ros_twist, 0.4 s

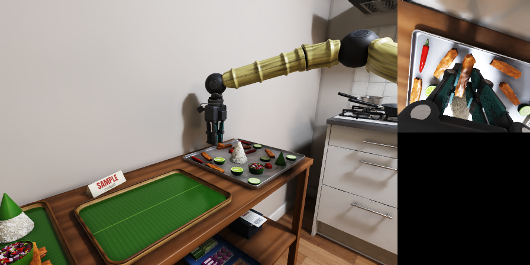R 882 -439 924, 0 0 -100, -29 -96 0, 21. Camera 490 369 1195, 49 -83 -26, -86 -50 0

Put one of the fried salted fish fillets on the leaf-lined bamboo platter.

twist: {linear: {x: 0.011, y: 0.237, z: 0.026}, angular: {x: 0.00, y: -0.02, z: 1.25}}
gripper: {position: 0.018}
